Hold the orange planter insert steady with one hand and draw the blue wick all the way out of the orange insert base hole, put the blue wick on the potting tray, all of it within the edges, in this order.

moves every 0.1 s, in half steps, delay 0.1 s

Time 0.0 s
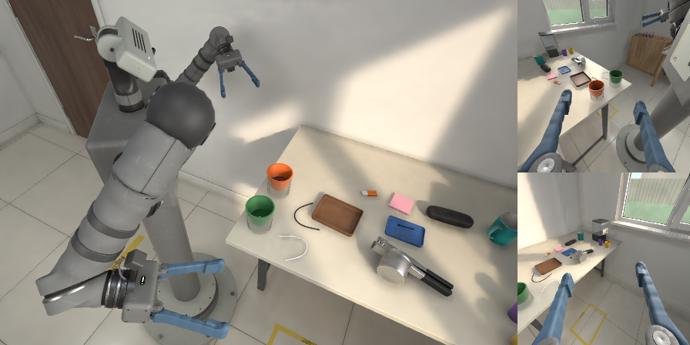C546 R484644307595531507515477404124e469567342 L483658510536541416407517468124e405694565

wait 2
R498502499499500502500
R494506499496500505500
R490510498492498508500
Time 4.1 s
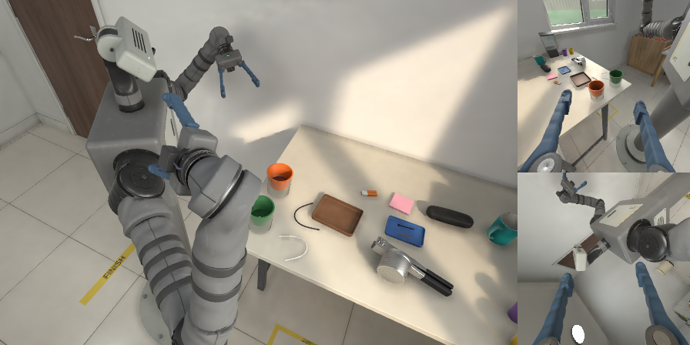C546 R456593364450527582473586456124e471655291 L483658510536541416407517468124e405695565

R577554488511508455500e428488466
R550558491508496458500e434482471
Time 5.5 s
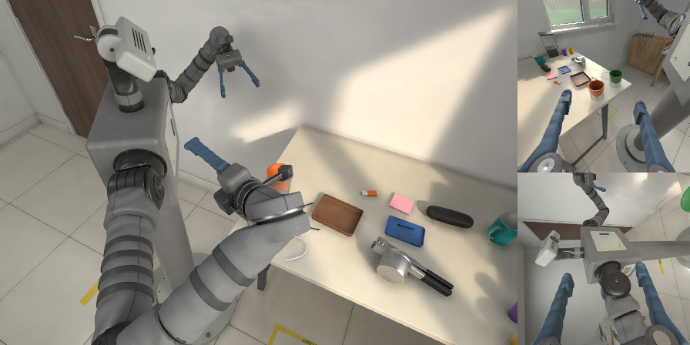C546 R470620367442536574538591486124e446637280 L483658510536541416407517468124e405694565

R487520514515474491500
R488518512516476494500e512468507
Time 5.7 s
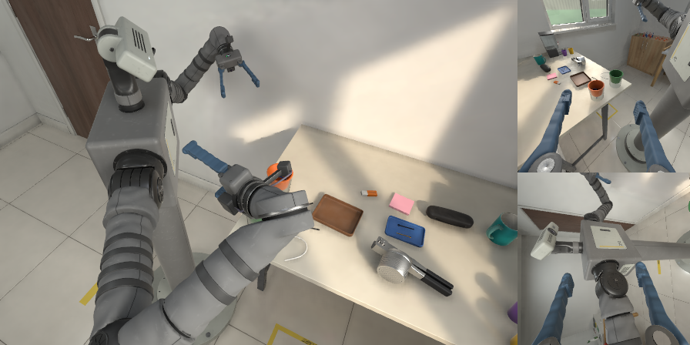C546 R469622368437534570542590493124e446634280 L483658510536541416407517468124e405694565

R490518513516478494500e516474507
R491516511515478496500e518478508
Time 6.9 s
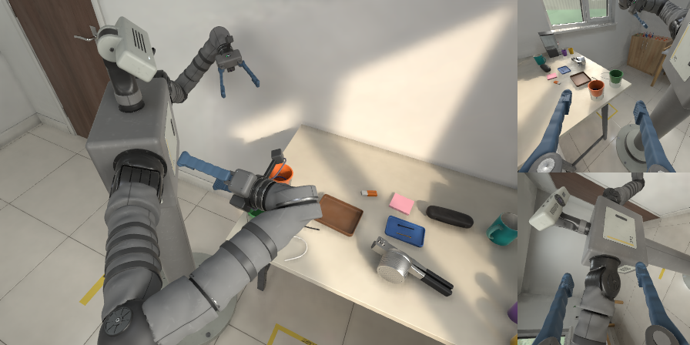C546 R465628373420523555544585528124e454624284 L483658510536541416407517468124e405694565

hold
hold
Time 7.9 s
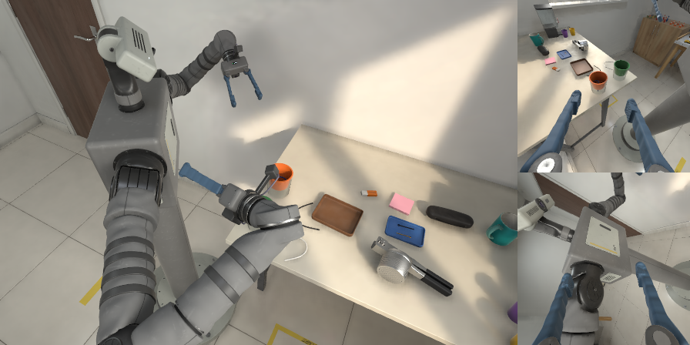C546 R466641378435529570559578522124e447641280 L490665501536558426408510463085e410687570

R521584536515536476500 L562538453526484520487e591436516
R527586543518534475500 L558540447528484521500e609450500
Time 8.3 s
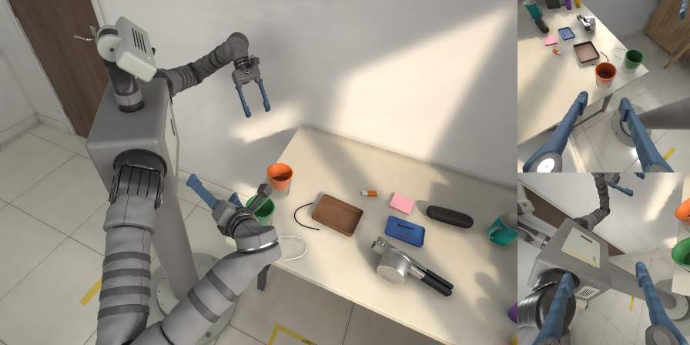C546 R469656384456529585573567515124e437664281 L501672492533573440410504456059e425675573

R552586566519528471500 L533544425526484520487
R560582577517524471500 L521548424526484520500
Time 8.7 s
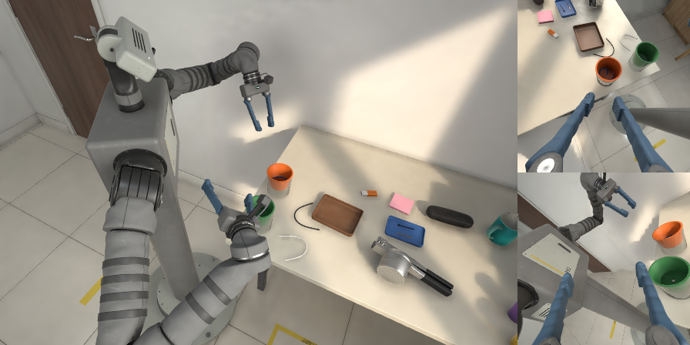C546 R478671397474524593584553510124e433675284 L506680479527586456415500448032e448671567

R573564587503518473500e564518518 L522544435528484521496
R577560589499518473500e577536529 L530542437528484521500
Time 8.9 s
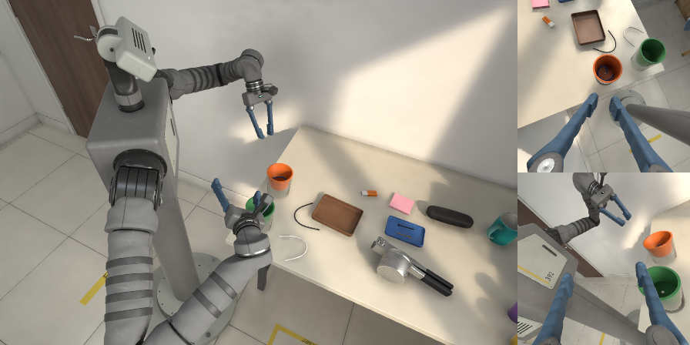C546 R484677404480524595589546507124e437676285 L507684473523591465417499444021e458669561

R579556589495516472500e582552543 L536542439526484520500
R578554591491516472500e584558552 L536542437526486520500
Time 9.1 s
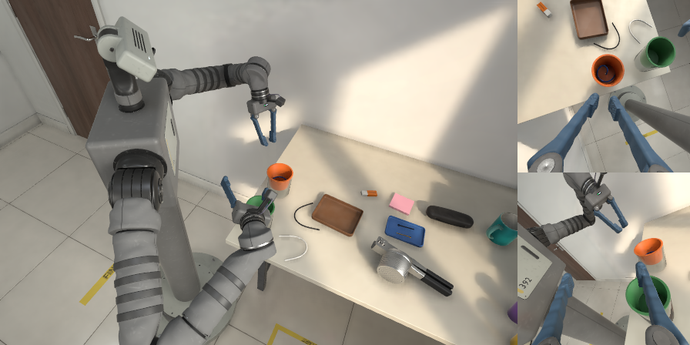C546 R491682412487525596592538503124e443679287 L510688467518595473420498440020e467666555

R578552591487516470500 L538540438526486520500e585454411
R580550592484514471500 L538540438526486520500e578446408
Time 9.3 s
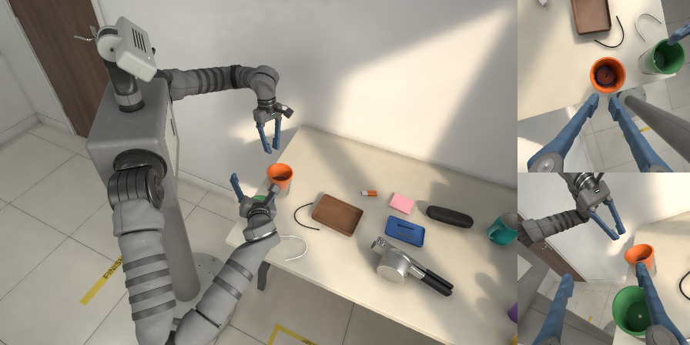C546 R498687420493528596595531498124e451685292 L514692462513597482423498436020e476663547

R580550590482514470500 L537538442527486518500e569442408
R582550591481514470500 L531532450521488516500e553456419
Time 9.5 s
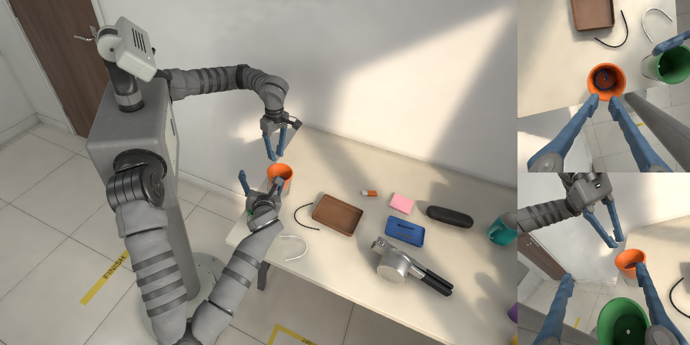C546 R504691428499533595597522494124e459690298 L517695456506599490426498433020e483659539

R578546587479514469500 L523524462515490511500
R566538573481512474500 L512514479508494506500
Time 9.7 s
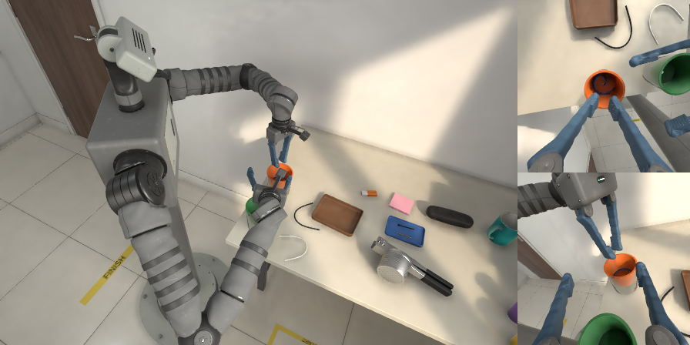C546 R511695437505537593599513489124e466694305 L520698452502600498429499430020e489654531

R550530555485510480500 L504506491
R530518531490506489500
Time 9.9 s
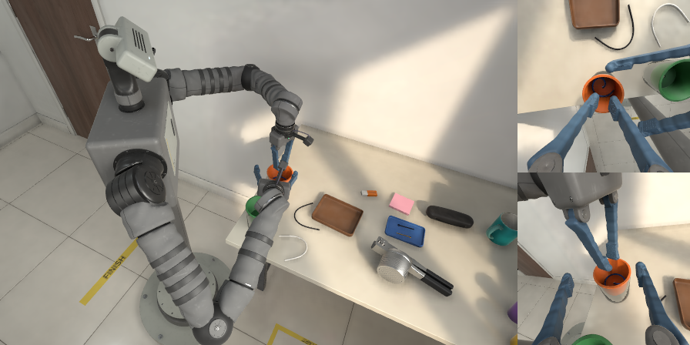C546 R517698443511541590599505486124e473696312 L521699450500600500430500429020e491652526

hold
hold
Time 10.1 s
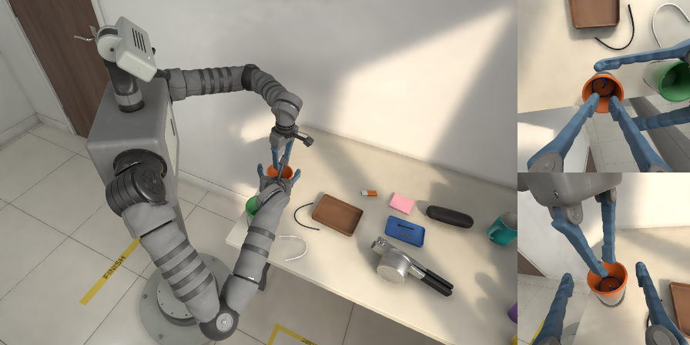C546 R519699446514543589599501484124e476698316 L521699450500600500430500429020e491652526

hold
hold
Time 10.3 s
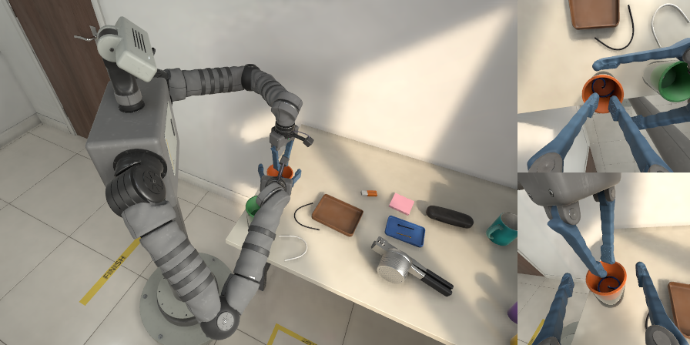C546 R519700446514544589599501484124e477697316 L521699450500600500430500429020e491652526

R503518512 L501520498
R505532524 L501540498
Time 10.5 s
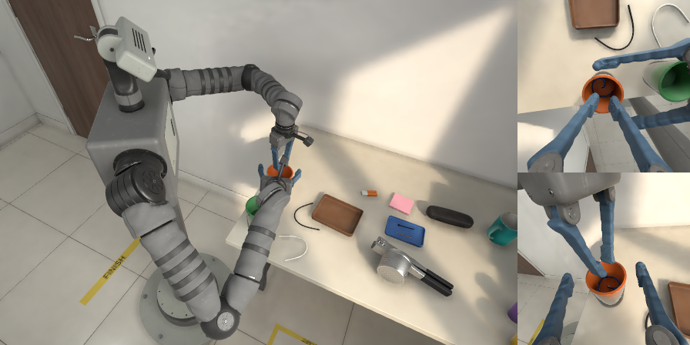C546 R520700446514544589599501484124e477697316 L521699450500600500430500429020e491652526

R506542531 L501564498
R507542529 L501574498
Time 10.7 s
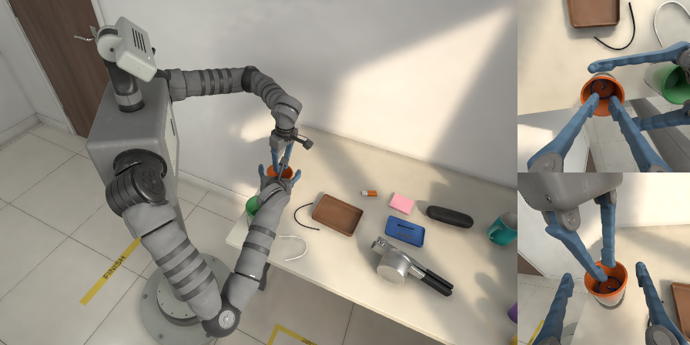C546 R520703448514544589599501484124e477699318 L521704450500600500430500429020e491654526

R503532523 L498578499
R502520514500500500468 L500574500
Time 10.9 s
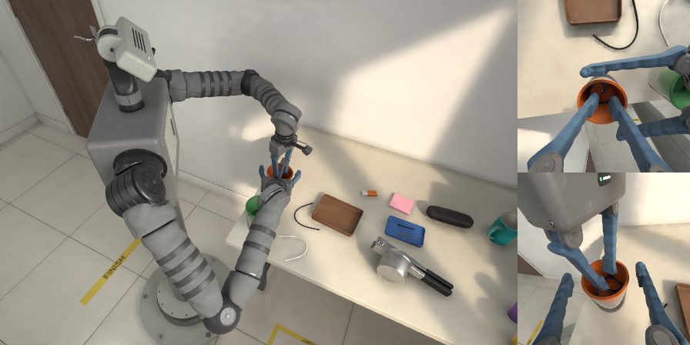C546 R521707451514544589599501484124e477701320 L521710450500600500430500429020e490658526

L500558500
L500542500
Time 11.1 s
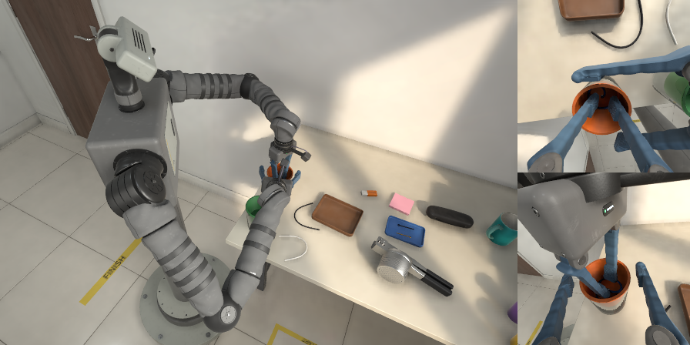C546 R521708452514544589599501484124e477702322 L521717450500600500430500429020e489662526

L500526500e497508503
L500514500e498496504
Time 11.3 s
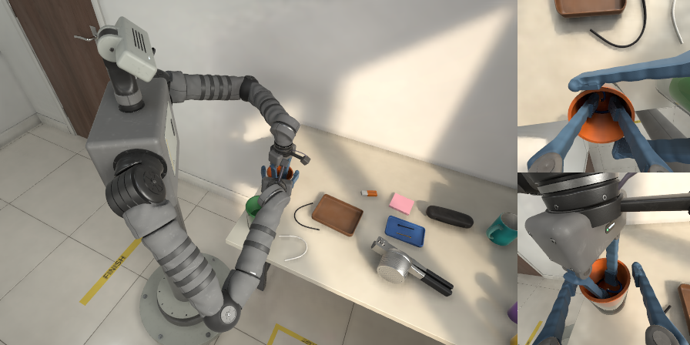C546 R521708452514544589599501484099e477702322 L521720450500600500430500429020e489664526

L500506500
hold
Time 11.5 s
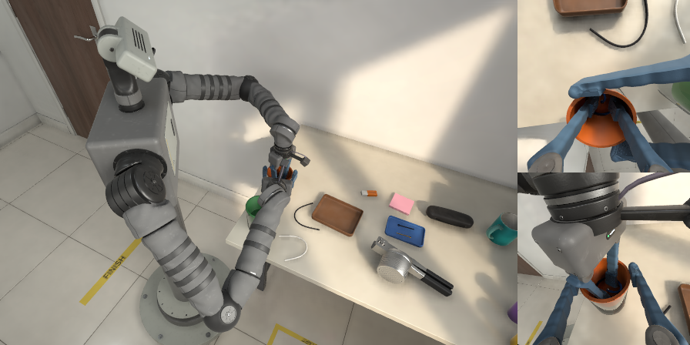C546 R521708452514544589599501484098e477702322 L521721450500600500430500429020e489664526

hold
R500500500500500500490 L500500500500500500480
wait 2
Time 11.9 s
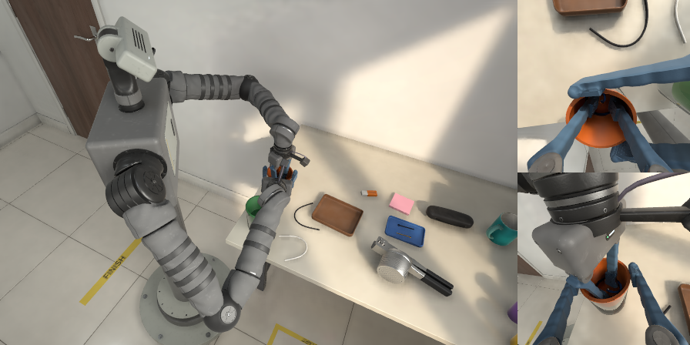C546 R521708452514544589599501484098e477702322 L521721450500600500430500429020e489664526

hold
hold
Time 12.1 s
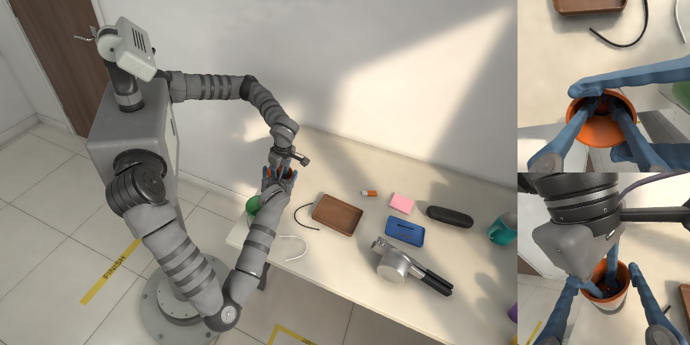C546 R521708452514544589599501484098e477702322 L521721450500600500430500429013e489664526

hold
hold
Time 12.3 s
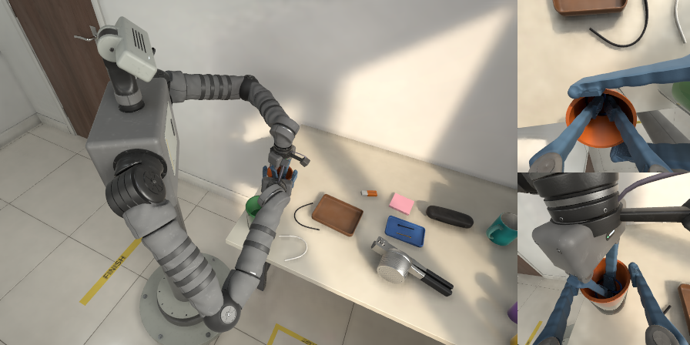C546 R521708452514544589599501484098e477702322 L521721450500600500430500429002e489664526

hold
L500482500
L500462500
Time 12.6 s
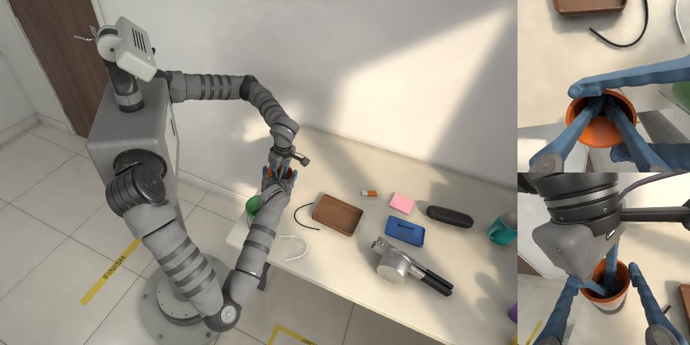C546 R521708452514544589599501484098e477702322 L521721450500600500430500429002e489664526

L500432500
L499412502
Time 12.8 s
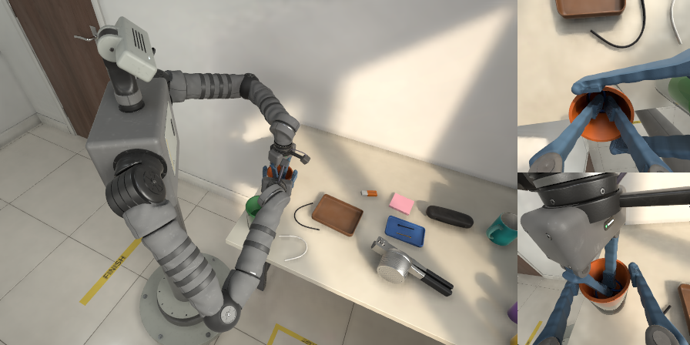C546 R521708452514544589599501484098e477702322 L521718450500600500430500429002e489662527

L500388500
L500374500
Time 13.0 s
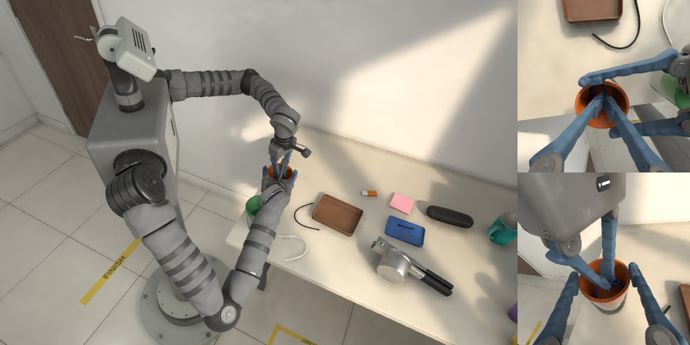C546 R521708452514544589599501484098e477702322 L521709450500600500430500429002e490658527

L500366500e510414493
L500368500
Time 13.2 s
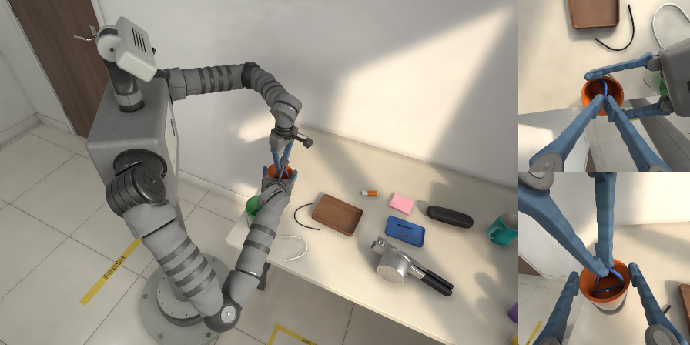C546 R521708452514544589599501484098e477702322 L521698450500600500430500429002e491650527

L500388500
L499414497
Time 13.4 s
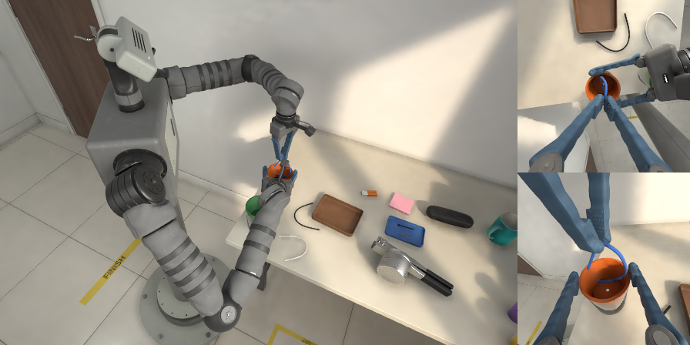C546 R521708452514544589599501484098e477702322 L521686450500600500430500429002e492643526

L500448500
L500476500
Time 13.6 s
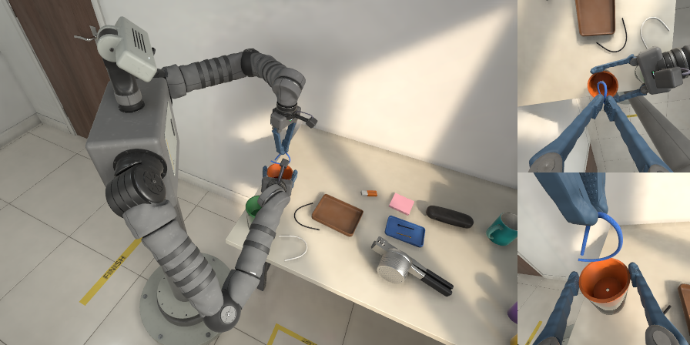C546 R521708452514544589599501484098e477702322 L521679450500600500430500429002e492637525

hold
hold
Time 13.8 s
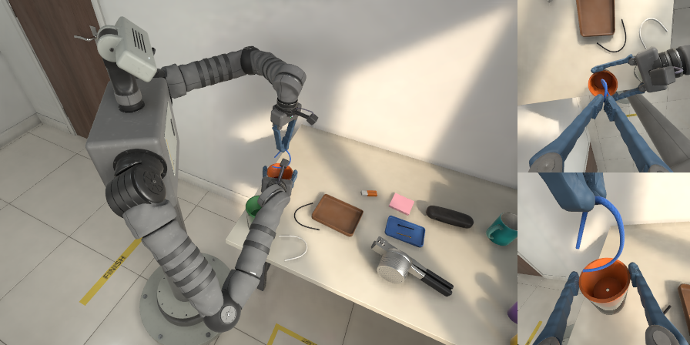C546 R521708452514544589599501484098e477702322 L521677450500600500430500429002e492634525

hold
hold
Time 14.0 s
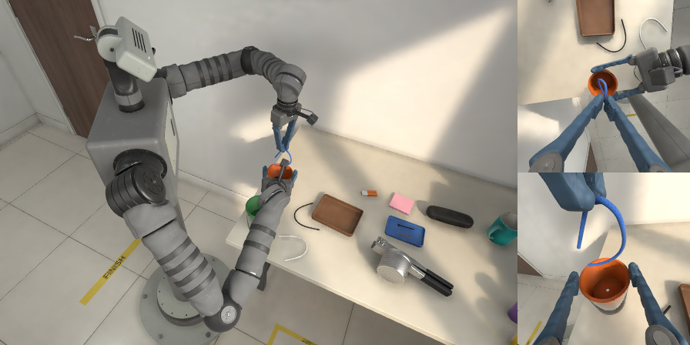C546 R521708452514544589599501484098e477702322 L521677450500600500430500429002e492634525

hold
hold
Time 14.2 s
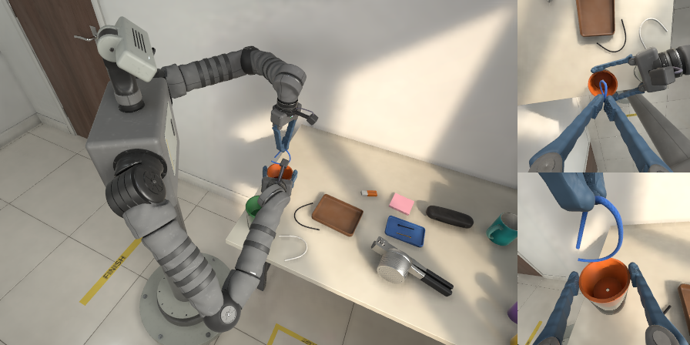C546 R521708452514544589599501484098e477702322 L521677450500600500430500429002e492634525

hold
hold
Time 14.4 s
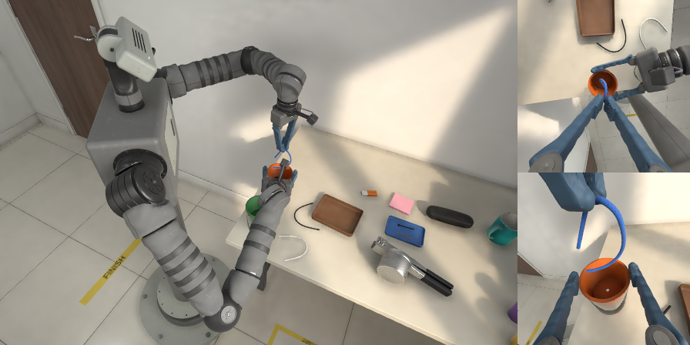C546 R521708452514544589599501484098e477702322 L521678450500600500430500429002e492634525

hold
hold
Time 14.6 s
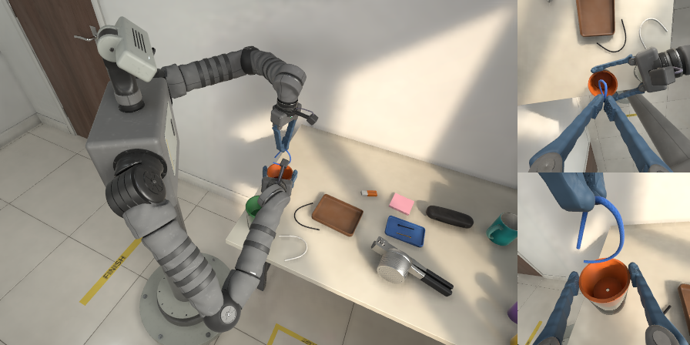C546 R521708452514544589599501484098e477702322 L521678450500600500430500429002e492634525

hold
hold
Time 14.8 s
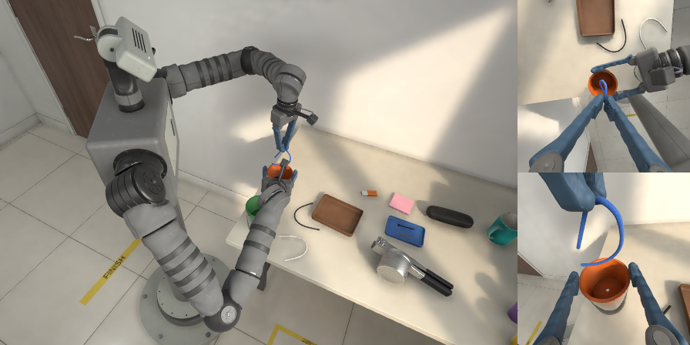C546 R521708452514544589599501484098e477702322 L521678450500600500430500429002e492634525

hold
hold
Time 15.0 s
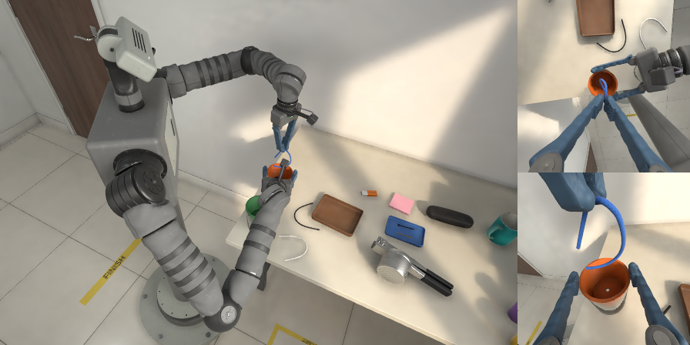C546 R521708452514544589599501484098e477702322 L521678450500600500430500429002e492634525

hold
hold
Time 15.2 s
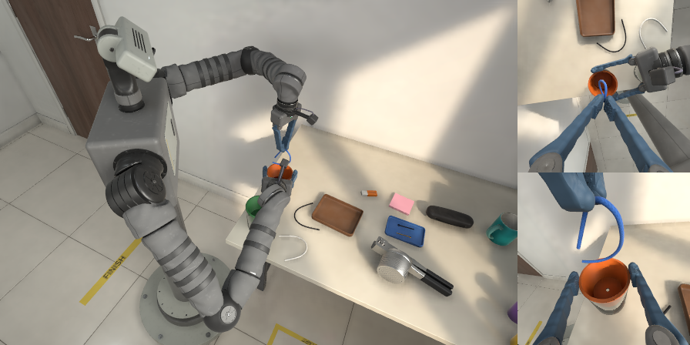C546 R521708452514544589599501484098e477702322 L521678450500600500430500429002e492634525

hold
hold
